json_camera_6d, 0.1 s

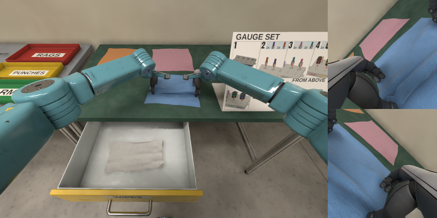R 154 -95 675, 0 65 76, 8 -76 65, 59, tips 15 11 125, 21 86 125, 4 85 125. L -49 -107 685, 0 65 76, -7 76 -65, 59, tips 15 -13 125, 21 -86 125, 5 -86 125. Base. Head 0 49. Camera 1311, 0 -66 -75
{"right": {"position": [0.154, -0.095, 0.675], "rotation": [-0.997, -0.060, 0.046, 0.075, -0.757, 0.648], "gripper": 0.059, "thumb": [0.015, 0.011, 0.125], "index": [0.021, 0.086, 0.125], "middle": [0.004, 0.085, 0.125]}, "left": {"position": [-0.049, -0.107, 0.685], "rotation": [0.997, 0.057, -0.047, -0.074, 0.757, -0.649], "gripper": 0.059, "thumb": [0.015, -0.013, 0.125], "index": [0.021, -0.086, 0.125], "middle": [0.005, -0.086, 0.125]}, "base": [0.000, 0.000, 0.000], "head": [0.001, 0.851]}

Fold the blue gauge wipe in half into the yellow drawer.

{"right": {"position": [0.153, -0.089, 0.674], "rotation": [-0.997, -0.059, 0.047, 0.075, -0.757, 0.649], "gripper": 0.077, "thumb": [0.015, -0.004, 0.124], "index": [0.021, 0.091, 0.125], "middle": [0.004, 0.090, 0.125]}, "left": {"position": [-0.050, -0.101, 0.686], "rotation": [0.997, 0.057, -0.047, -0.074, 0.755, -0.651], "gripper": 0.076, "thumb": [0.015, 0.001, 0.124], "index": [0.021, -0.090, 0.125], "middle": [0.005, -0.094, 0.124]}, "base": [0.000, 0.000, 0.000], "head": [0.001, 0.851]}
